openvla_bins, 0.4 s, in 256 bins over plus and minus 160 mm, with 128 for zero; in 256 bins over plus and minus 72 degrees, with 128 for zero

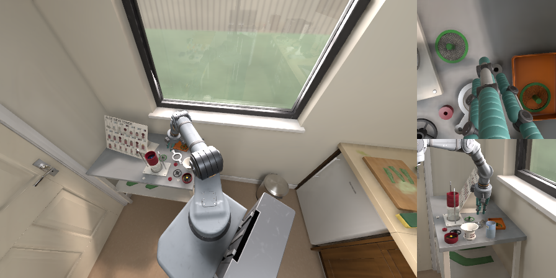R -316 74 1156, -34 57 75, -31 -82 49, 28. Base. Camera 991, 0 -67 -75

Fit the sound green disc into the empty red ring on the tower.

80 156 109 128 112 121 56 128 128 128
